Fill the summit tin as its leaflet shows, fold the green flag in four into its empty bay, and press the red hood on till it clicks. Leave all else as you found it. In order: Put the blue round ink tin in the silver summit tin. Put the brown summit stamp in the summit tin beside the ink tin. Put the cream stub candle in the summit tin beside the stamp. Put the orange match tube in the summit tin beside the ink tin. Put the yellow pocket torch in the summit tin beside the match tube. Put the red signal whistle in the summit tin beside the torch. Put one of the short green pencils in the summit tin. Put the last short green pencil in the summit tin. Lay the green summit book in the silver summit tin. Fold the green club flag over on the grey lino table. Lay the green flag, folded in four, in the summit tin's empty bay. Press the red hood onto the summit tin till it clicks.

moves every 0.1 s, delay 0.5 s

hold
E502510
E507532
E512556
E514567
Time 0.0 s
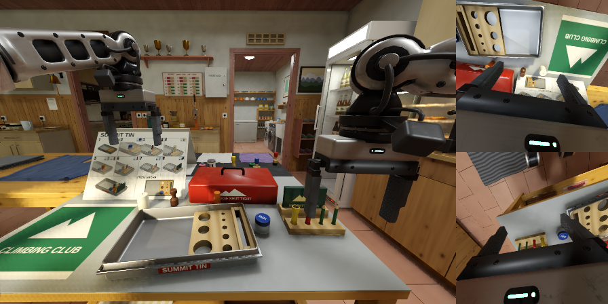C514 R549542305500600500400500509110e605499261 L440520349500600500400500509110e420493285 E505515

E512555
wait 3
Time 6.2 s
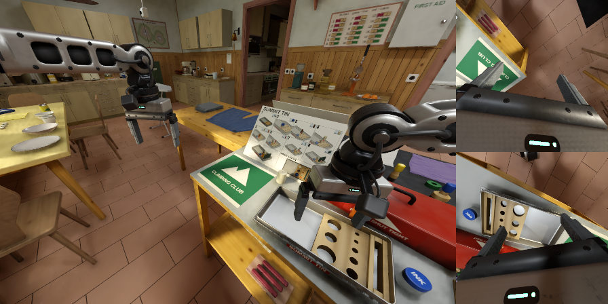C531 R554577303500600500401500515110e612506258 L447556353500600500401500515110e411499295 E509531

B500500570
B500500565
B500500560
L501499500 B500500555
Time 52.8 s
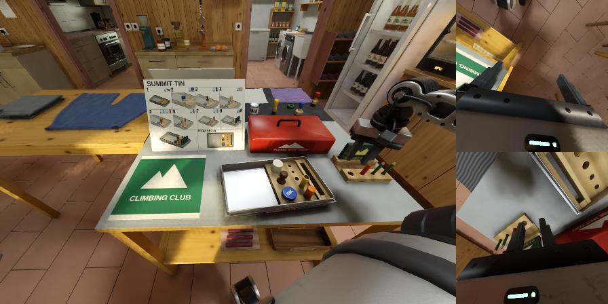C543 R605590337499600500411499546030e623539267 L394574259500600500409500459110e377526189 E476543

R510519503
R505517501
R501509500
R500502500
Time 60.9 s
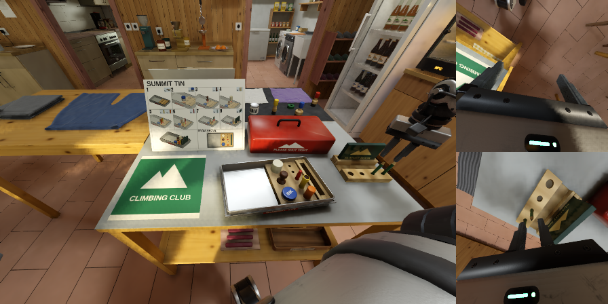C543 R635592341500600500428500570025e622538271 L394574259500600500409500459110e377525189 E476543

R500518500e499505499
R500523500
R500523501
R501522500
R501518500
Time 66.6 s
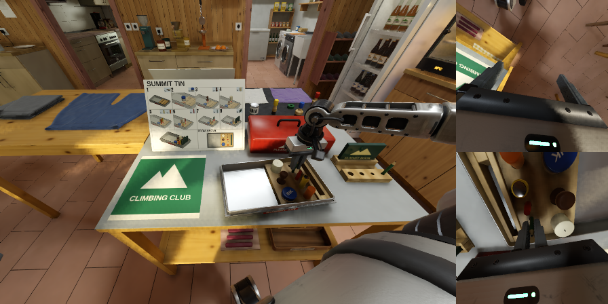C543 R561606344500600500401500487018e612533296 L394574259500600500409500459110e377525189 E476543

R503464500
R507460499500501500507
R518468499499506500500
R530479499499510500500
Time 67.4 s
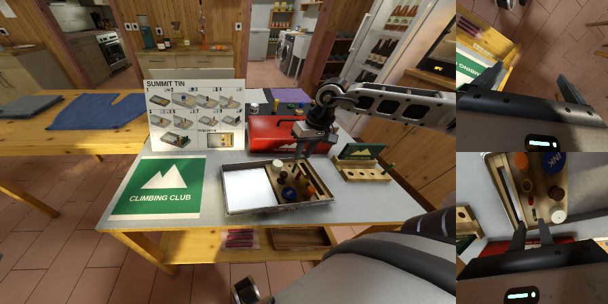C543 R564590343500600501401500488026e614532293 L394574259500600500409500459110e377525189 E476543

R553499499500516500500
R554499498500516499500
R554498498500516499500
R553498499500517500500e502504489
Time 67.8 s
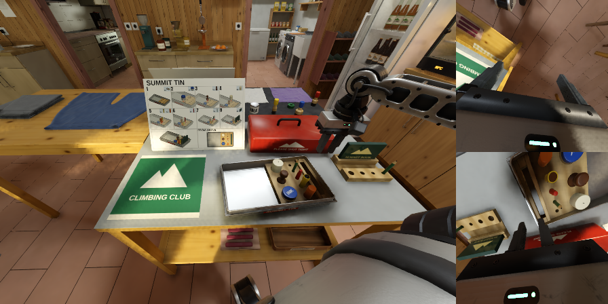C543 R582585343500600500400500509026e619534283 L394573259500600500409500459110e377525189 E476543

R553498500500517500500e501504494
R553499499500516499500e500504497
R553498499500516499500
R550499499500516500500
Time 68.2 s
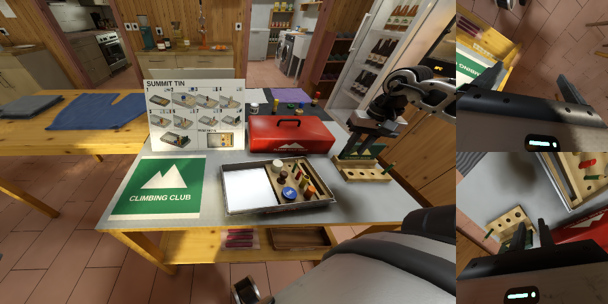C543 R605585342500600500406500533026e622538273 L394574259500600500409500459110e377525189 E476543

R540504500500513499500
R528509500500510499500
R516516500
R508520501
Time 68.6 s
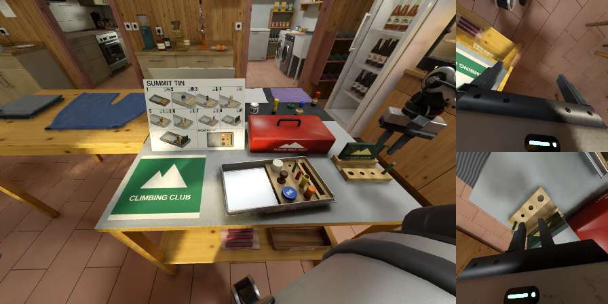C543 R628585342500600500417500555026e622539270 L394574259500600500409500459110e377525189 E476543

R503514501
hold
hold
hold
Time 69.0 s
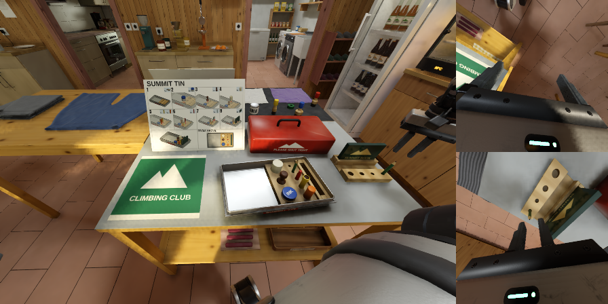C543 R643587341500600500428500569026e622538273 L394574259500600500409500459110e377525189 E476543

hold
R500509500
R501518500
R501523500e499505500
R501523500
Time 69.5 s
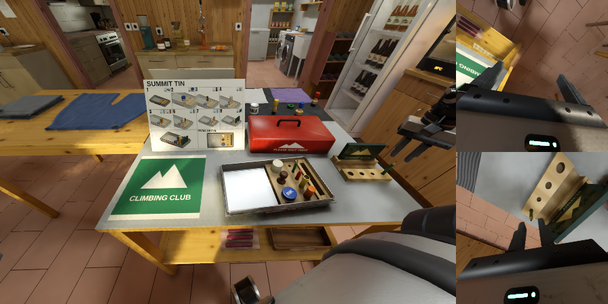C543 R645592342500600500428500569026e622538273 L394574259500600500409500459110e377525189 E476543

R500522500
R500518499
R500510500
R500503500
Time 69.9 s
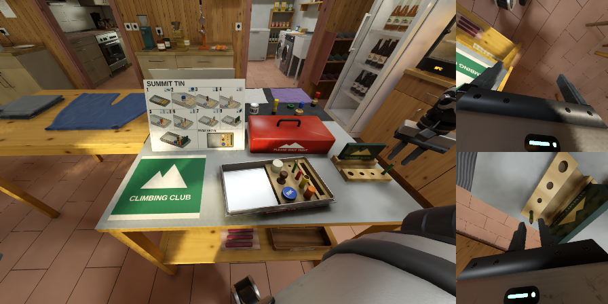C543 R645597341500600500428500569026e622538273 L394574259500600500409500459110e377525189 E476543

hold
R500500500500501500474
hold
R500500500500500500500
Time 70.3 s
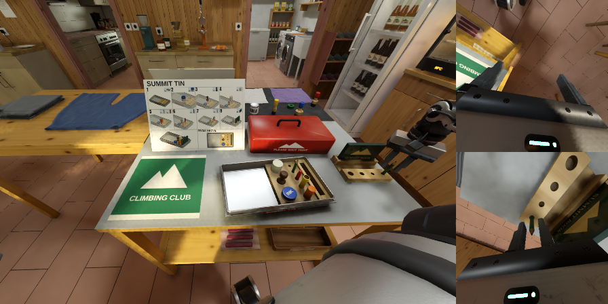C543 R645605341500600500428500569026e622539274 L394574259500600500409500459110e377525189 E476543

hold
hold
hold
R500488500
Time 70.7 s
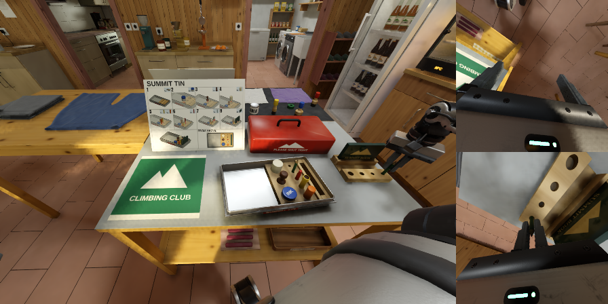C543 R645605341500600500428500570008e622539274 L394574259500600500409500459110e377525189 E476543

R498476500
R490470501500499500500
R481472502500497500500
R470481503500491500500
R461491505500486500500e500504496
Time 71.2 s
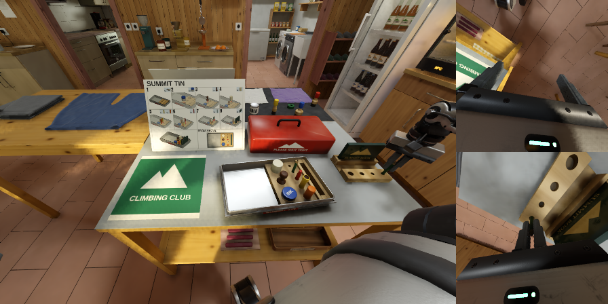C543 R645605341500600500428500569008e622539274 L394574259500600500409500459110e377525189 E476543

R453497506500484500500
R448498506500483500500
R446499505499483501500
R447499506499484501500
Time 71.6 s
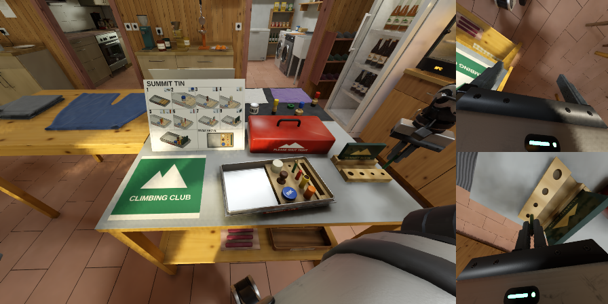C543 R639593342500600501426500567008e622538272 L394574259500600500409500459110e377525189 E476543

R447498506500484501500
R447498506500484500500
R447498506500484500500
R447499506500484501500
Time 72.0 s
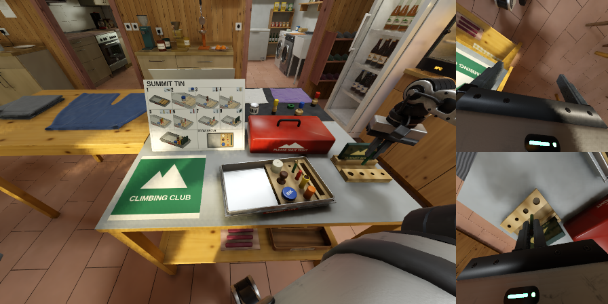C543 R619592344501600501412501547008e622539272 L394574259500600500409500459110e377525189 E476543

R447498506500484501500
R448498506500484500500
R452499505500484500500
R459501505500484501500
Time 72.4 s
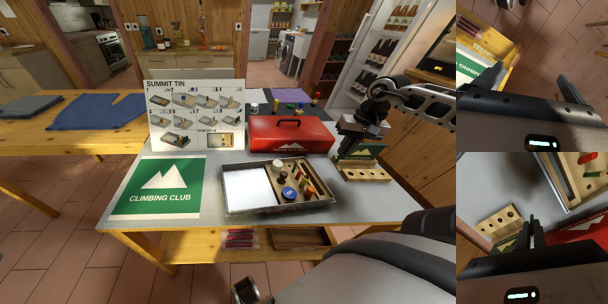C543 R596591347501600500403501525008e621536278 L394574259500600500409500459110e377525189 E476543

R469506504500489501500
R477513503500494500500
R486519501e493496511 Le501500500
R494521500
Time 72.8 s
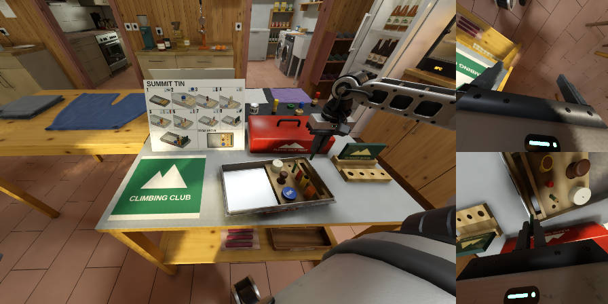C543 R574590349501600500400501501008e616532289 L394574259500600500409500459110e377525189 E476543

R498513501
hold
hold
hold
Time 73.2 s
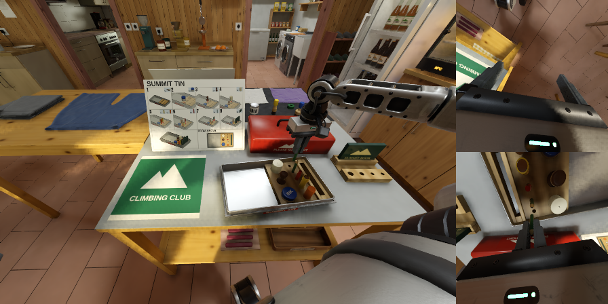C543 R561594351500600500401500487008e611531298 L394574259500600500409500459110e377525189 E476543

hold
R501503500
R501507500
R500510500
R500511500
R500512500
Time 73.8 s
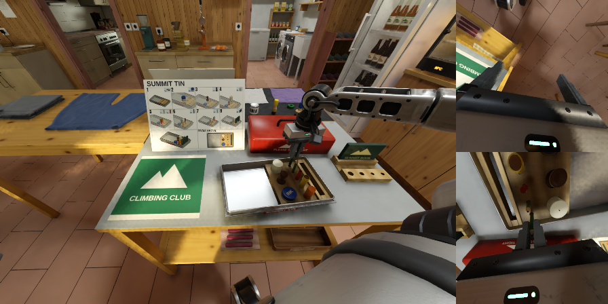C543 R560599351500600500401500487008e609530300 L394574259500600500409500459110e377525189 E476543

R500513500
R500508500
R500503499
R500500500
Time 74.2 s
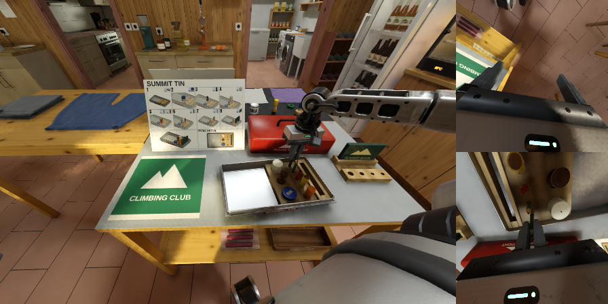C543 R560601351500600500401500487008e609530300 L394574259500600500409500459110e377525189 E476543

hold
hold
R500500500500500500510
hold
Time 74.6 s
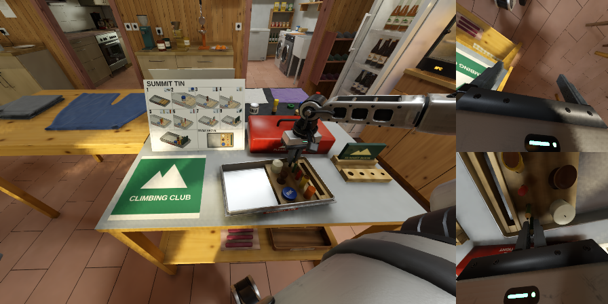C543 R560606351500600500401500487008e609531301 L394574259500600500409500459110e377525189 E476543

hold
hold
R500499500
R500490500
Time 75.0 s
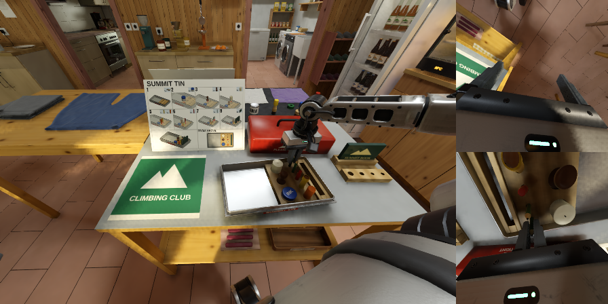C543 R560606351500600500401500487008e609531301 L394574259500600500409500459110e377525189 E476543

R500477500
R502465500
R505458501500500500522
R510466501500504500500
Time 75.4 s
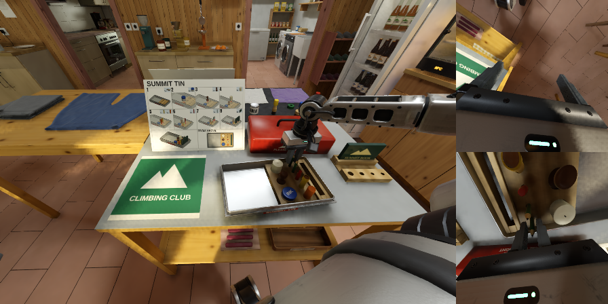C543 R560606351500600500401500487018e609531301 L394574259500600500409500459110e377525189 E476543

R515479502500510500500
R519489503500515500500
R521494503500518500500
R523497503499519500500
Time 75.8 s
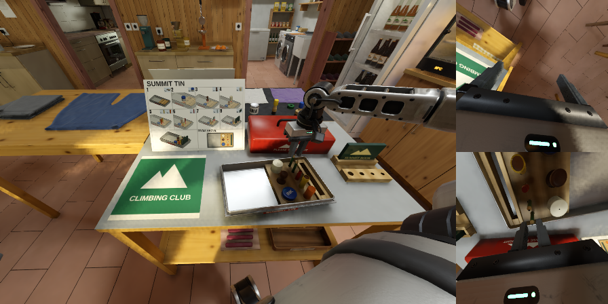C543 R561595351500600500401500487018e610530299 L394574259500600500409500459110e377525189 E476543

R525498504500519500500
R526498504500518500500
R527497503500518500500
R526497503500519500500
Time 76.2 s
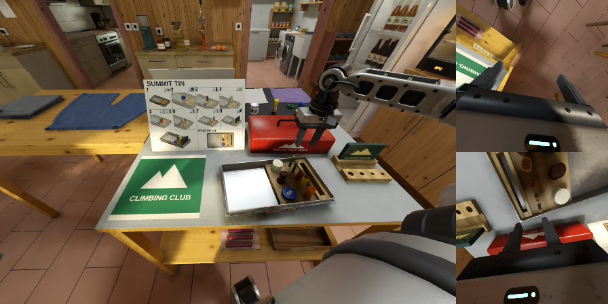C543 R568586352500600500400500503040e612530296 L394574259500600500409500459110e377525189 E476543

R526498504500519500500
R527498504500518500500
R527497504500518499500
R526497503500519499500
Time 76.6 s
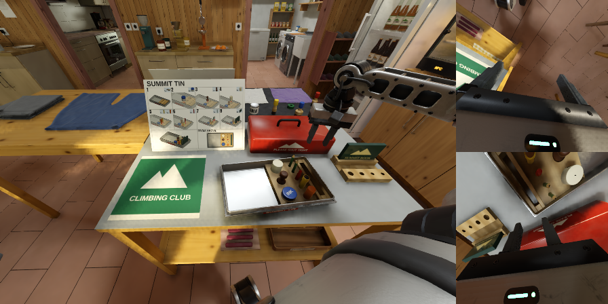C543 R578585353500600500405500530040e615531292 L394574259500600500409500459110e377525189 E476543

R526498503500519500500
R527498504500518500500
R527497504500518500500
R526497504500519500500
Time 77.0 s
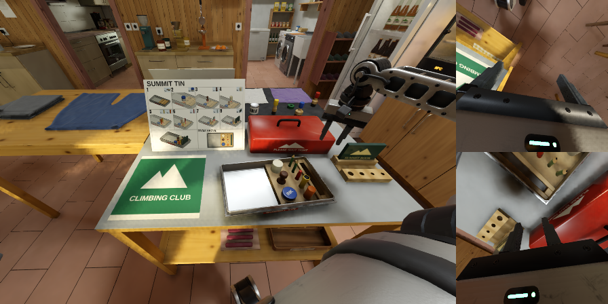C543 R590584355500600500417500555040e617532288 L394574259500600500409500459110e377525189 E476543

R526497503500519500500
R526498503500518500500
R526498504500518499500
R526497504500519499500
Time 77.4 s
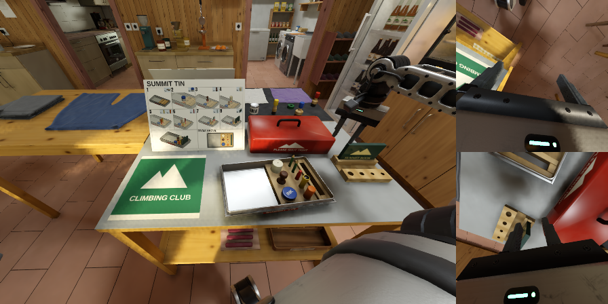C543 R601583356500600500435500576040e618533286 L394574259500600500409500459110e377525189 E476543

R526497504500519500500
R524498503500518500500
R520499503500518500500
R518502503500515499500
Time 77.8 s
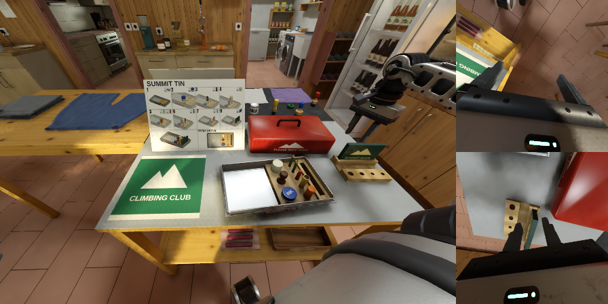C543 R613582358499600500459500591040e618533286 L394574259500600500409500459110e377525189 E476543

R516506503500511499500
R513514502500506500500
R508520501501503500500
R504516500
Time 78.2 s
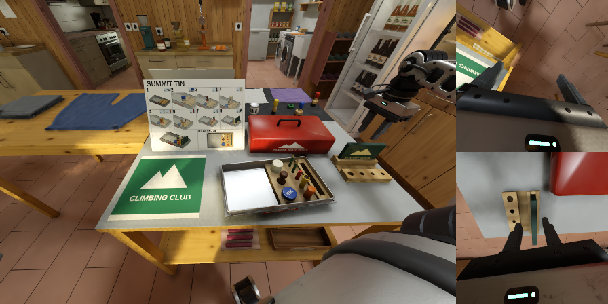C543 R623581359500600500485500599040e617532288 L394574259500600500409500459110e377525189 E476543

hold
hold
hold
R500500500
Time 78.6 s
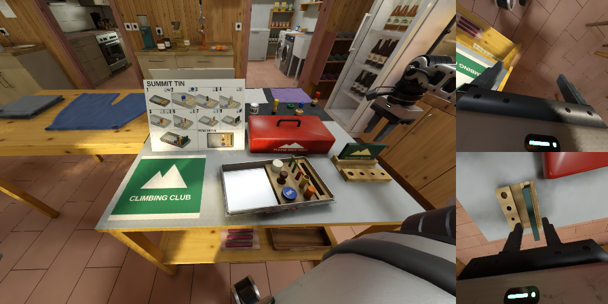C543 R629585360500600500500500600040e616532290 L394574259500600500409500459110e377525189 E476543

R500501500
R500509500
R501519500500501500500
R501524500
R500524500
R500516500
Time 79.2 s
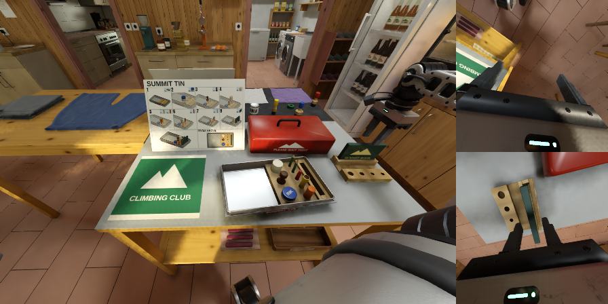C543 R630588360500600500500500600040e616532289 L394574259500600500409500459110e377525189 E476543

hold
hold
R500499500500500500460
hold
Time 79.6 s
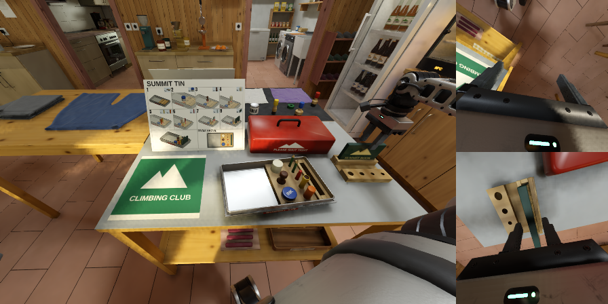C543 R630594360500600500501500600040e616532290 L394574259500600500409500459110e377525189 E476543

R500500500
hold
hold
hold
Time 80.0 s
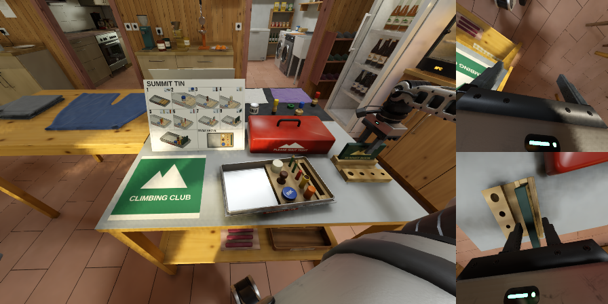C543 R630598360500600500501500600040e616533290 L394574259500600500409500459110e377525189 E476543

R500488500
R499474500
R494465497
R488465494500501500500
R486476494500508500500
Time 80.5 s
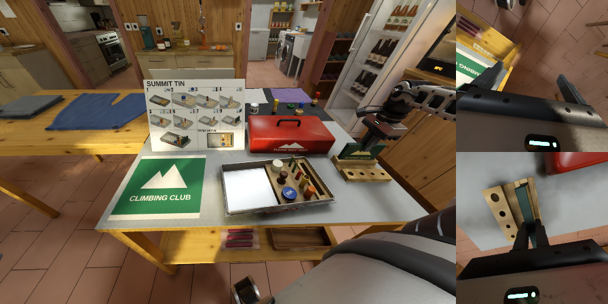C543 R630598360500600500501500600014e616533290 L394574259500600500409500459110e377525189 E476543

R487489494499515500500
R483496493499518500500
R479498490500518500500
R476498489501519501500
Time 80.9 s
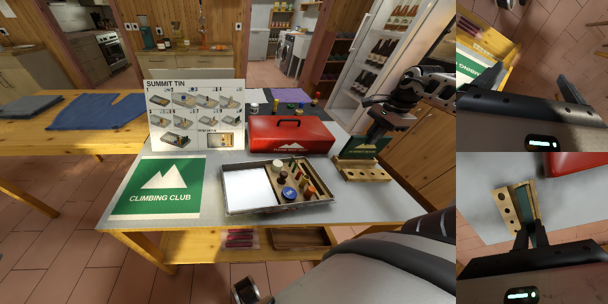C543 R628587359500600501501499600014e617532289 L394574259500600500409500459110e377525189 E476543

R475499488500519501500
R474499488499519500500
R474499488500519500500e501504493
R475499488500519501500e502505493
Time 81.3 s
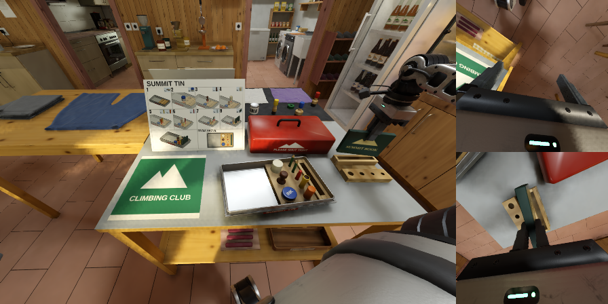C543 R621582356501600500522500598014e618532285 L394574259500600500409500459110e377525189 E476543

R475499489500519501500
R475499489500519500500
R474499489500519500500
R474498488500519501500
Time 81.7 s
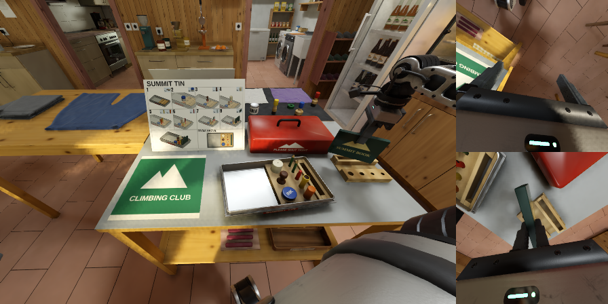C543 R611582351501600500548500588014e620533281 L394574259500600500409500459110e377525189 E476543

R474498488500519501500
R475499488500519500500
R475499489499519500500
R475499489500519500500
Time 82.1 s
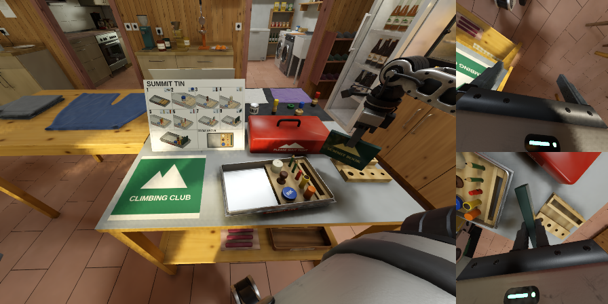C543 R600582347501600500571499571014e621534278 L394574259500600500409500459110e377525189 E476543

R476499489500518500500
R480500491500518501500
R485501494500517501500
R486507494500513500500
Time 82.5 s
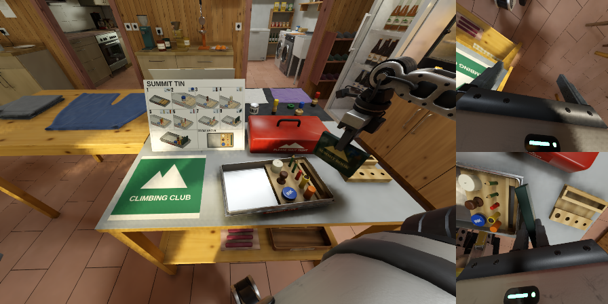C543 R589581342500600500587499549014e621534277 L394574259500600500409500459110e377525189 E476543

R485512493500508500500
R489518495
R494521497e499503500
R498514499
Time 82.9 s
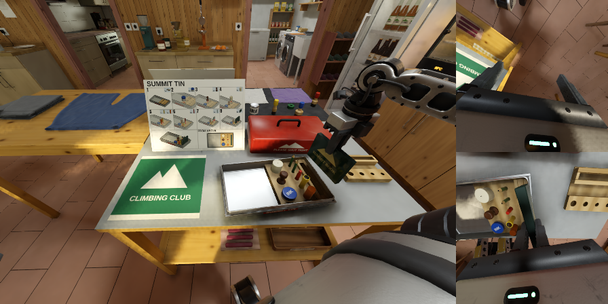C543 R580581337500600500597500523014e621534278 L394574259500600500409500459110e377525189 E476543

R499504500
hold
hold
hold
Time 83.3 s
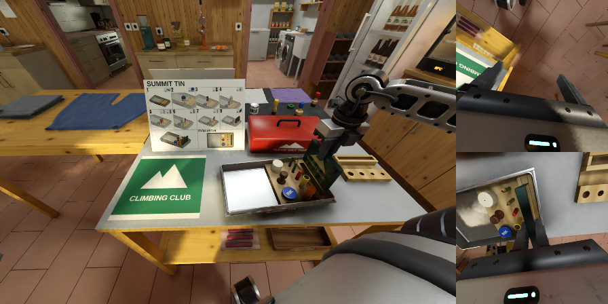C543 R575587335500600500599500513014e620533279 L394574259500600500409500459110e377525189 E476543

R501504500499500500500
R501508500
R500512500
R500514500
R500516500
R500516500
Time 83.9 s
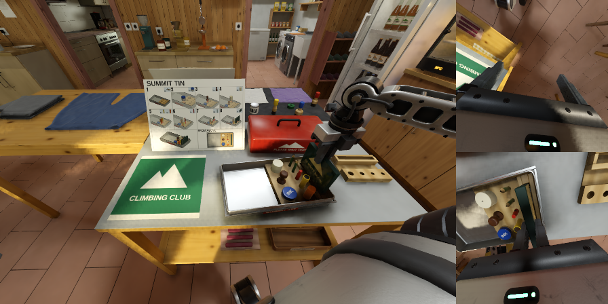C543 R574589335500600500599500514014e620534279 L394574259500600500409500459110e377525189 E476543

R500510500
R500503500
hold
hold
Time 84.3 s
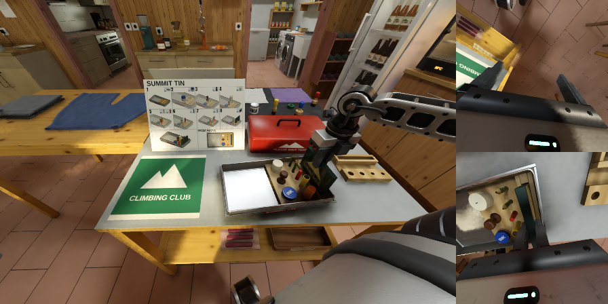C543 R574595335500600499599500513014e620534280 L394574259500600500409500459110e377525189 E476543

hold
hold
hold
hold
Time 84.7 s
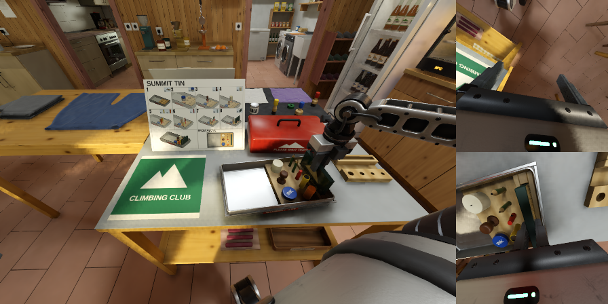C543 R574598335500600499599500513014e620534280 L394574259500600500409500459110e377525189 E476543

hold
R500500500500500500513 L502504510500495500460
R500498500 L505508522500490500460
R500488500 L508512534500486500460
R499476500 L510514541500483500460e497480546
R491468500 L511516544500481500468
R483468501500498500511 L511517545501480500500
R476481501500491500500 L510516545501480500500
R472496500500485500500 L511516545501480500500
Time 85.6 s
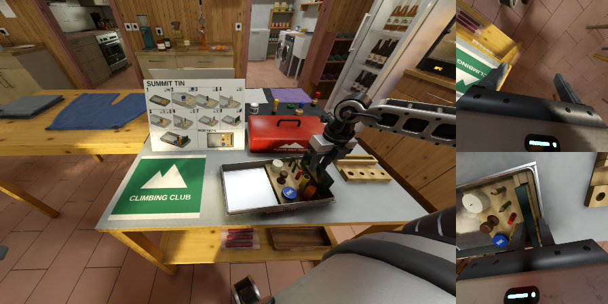C543 R574598335500600499599500514027e620534280 L395576263500600500412500452080e376522194 E476543

R464505500500482500500 L511516545501480500500
R457508501500481500500 L510516545501480500500e515499547
R454508501499481500500 L510516545501480500500
R454508501500481500500e475493535 L510516545500480500500
